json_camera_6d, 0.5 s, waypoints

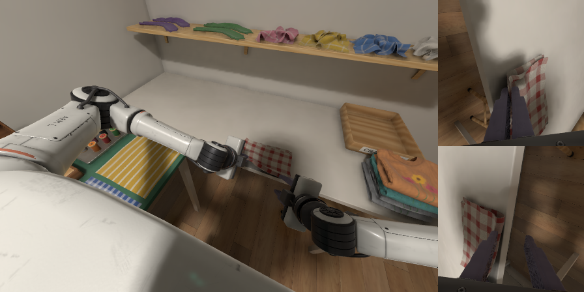R 220 138 518, 7 -4 100, -30 95 6, 45. L 102 49 585, 45 9 89, 31 -95 -6, 4. Base. Head 24 49. Camera 1279, 0 -65 -76
{"right": {"position": [0.220, 0.138, 0.518], "rotation": [0.951, 0.303, -0.056, -0.299, 0.952, 0.065], "gripper": 0.045}, "left": {"position": [0.102, 0.049, 0.585], "rotation": [-0.837, -0.299, 0.459, 0.305, -0.950, -0.062], "gripper": 0.004}, "base": [0.000, 0.000, 0.000], "head": [0.418, 0.860]}

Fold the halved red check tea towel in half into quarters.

{"right": {"position": [0.223, 0.133, 0.523], "rotation": [0.951, 0.304, -0.059, -0.300, 0.952, 0.063], "gripper": 0.045}, "left": {"position": [0.102, 0.048, 0.586], "rotation": [-0.838, -0.298, 0.458, 0.306, -0.950, -0.060], "gripper": 0.000}, "base": [0.001, 0.000, 0.000], "head": [0.418, 0.860]}
